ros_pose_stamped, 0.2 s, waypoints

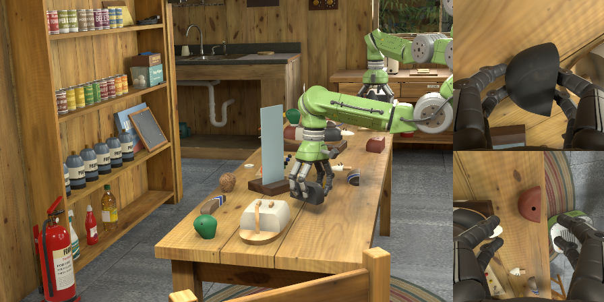R 320 -607 969, 0 0 -100, -97 26 0, 79, tips 19 -48 147, 18 48 147, -18 47 147, -18 -48 147. L 550 125 857, 5 5 -100, 71 70 8, 55, tips 19 35 146, 18 -36 146, -18 -36 147, -18 35 146. Base. Camera 508 1769 1375, 16 -96 -23, -99 -16 -4
right_pose: {position: {x: 0.3202, y: -0.6073, z: 0.9694}, orientation: {x: -0.608, y: 0.794, z: 0.000, w: 0.000}}
right_gripper: {position: 0.0793}
right_thumb: {thumb_x: 0.0187, thumb_y: -0.0475, thumb_z: 0.1470}
right_index: {index_x: 0.0184, index_y: 0.0478, index_z: 0.1467}
right_middle: {middle_x: -0.0184, middle_y: 0.0474, middle_z: 0.1467}
right_ring: {ring_x: -0.0184, ring_y: -0.0480, ring_z: 0.1468}
left_pose: {position: {x: 0.5499, y: 0.1251, z: 0.8572}, orientation: {x: 0.384, y: 0.923, z: 0.035, w: 0.014}}
left_gripper: {position: 0.0549}
left_thumb: {thumb_x: 0.0190, thumb_y: 0.0349, thumb_z: 0.1461}
left_index: {index_x: 0.0184, index_y: -0.0360, index_z: 0.1463}
left_middle: {middle_x: -0.0184, middle_y: -0.0355, middle_z: 0.1467}
left_ring: {ring_x: -0.0184, ring_y: 0.0355, ring_z: 0.1463}
base: {forward: 0.0000, left: 0.0000, turn_left: 0.000}

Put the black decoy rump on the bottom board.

right_pose: {position: {x: 0.3201, y: -0.6074, z: 0.9694}, orientation: {x: -0.608, y: 0.794, z: 0.000, w: 0.001}}
right_gripper: {position: 0.0798}
right_thumb: {thumb_x: 0.0187, thumb_y: -0.0477, thumb_z: 0.1470}
right_index: {index_x: 0.0184, index_y: 0.0481, index_z: 0.1467}
right_middle: {middle_x: -0.0184, middle_y: 0.0477, middle_z: 0.1467}
right_ring: {ring_x: -0.0184, ring_y: -0.0484, ring_z: 0.1468}
left_pose: {position: {x: 0.5813, y: 0.1376, z: 0.8763}, orientation: {x: 0.289, y: 0.950, z: 0.109, w: 0.032}}
left_gripper: {position: 0.0399}
left_thumb: {thumb_x: 0.0188, thumb_y: 0.0084, thumb_z: 0.1388}
left_index: {index_x: 0.0184, index_y: 0.0017, index_z: 0.1335}
left_middle: {middle_x: -0.0184, middle_y: 0.0001, middle_z: 0.1341}
left_ring: {ring_x: -0.0184, ring_y: -0.0022, ring_z: 0.1330}
base: {forward: 0.0000, left: -0.0001, turn_left: 0.000}
